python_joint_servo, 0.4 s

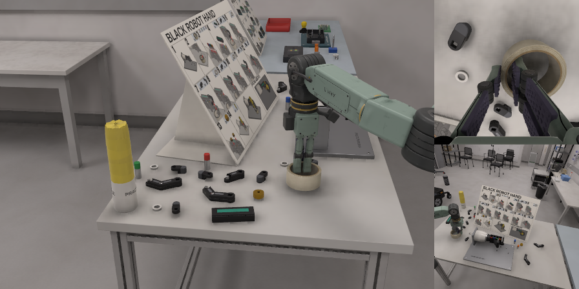R joints -93 94 80 128 80 95 108, 555 181 44, 1 0 -100, -59 80 0, 15. Torso joints 618. Base. Camera 164 1204 609, 48 -77 -43, -85 -52 -2
arm.servo_j([-1.623, 1.647, 1.394, 2.225, 1.404, 1.659, 1.888])
arm.gripper.move(0.015)
torso.move(0.618)
base.move(0.000, 0.000, 0.000)

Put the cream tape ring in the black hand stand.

arm.servo_j([-1.590, 1.710, 1.275, 2.279, 1.275, 1.700, 1.814])
arm.gripper.move(0.000)
